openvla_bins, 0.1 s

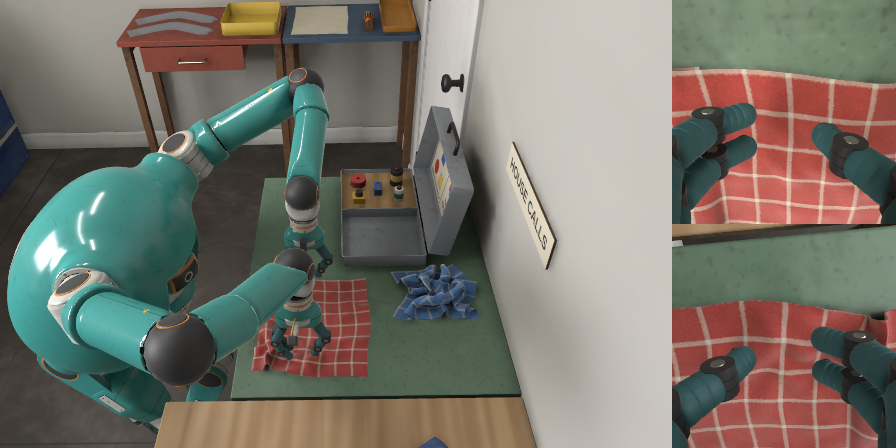R -70 257 1161, 2 77 64, -100 -1 4, 35, tips 0 -26 146, 12 25 147, -12 26 147. L -68 112 1330, 1 75 66, 100 1 -2, 34, tips 0 26 145, 12 -25 147, -12 -25 147. Base. Camera 1014, -2 -75 -66

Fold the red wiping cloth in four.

128 135 135 128 128 128 71 128 128 128 128 128 128 128 128 128 127 135 134 128 128 128 70 128 128 128 128 128 128 128 128 128 128 128 128
